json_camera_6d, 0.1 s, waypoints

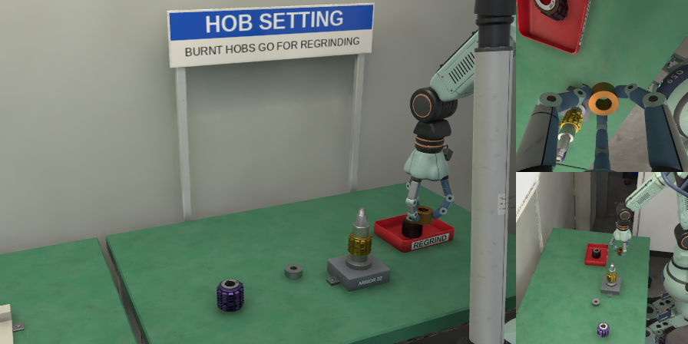R 371 90 1325, 0 94 35, 27 34 -90, 37, tips 0 -24 146, 25 14 146, -23 13 146. Camera 701, 0 -94 -35
{"arm": {"position": [0.371, 0.090, 1.325], "rotation": [0.962, -0.098, 0.253, 0.271, 0.341, -0.900], "gripper": 0.037, "thumb": [0.000, -0.024, 0.146], "index": [0.025, 0.014, 0.146], "middle": [-0.023, 0.013, 0.146]}}

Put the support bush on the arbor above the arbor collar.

{"arm": {"position": [0.364, 0.070, 1.317], "rotation": [0.948, -0.108, 0.298, 0.317, 0.332, -0.889], "gripper": 0.022, "thumb": [0.000, -0.002, 0.135], "index": [-0.004, -0.002, 0.130], "middle": [0.005, -0.003, 0.129]}}
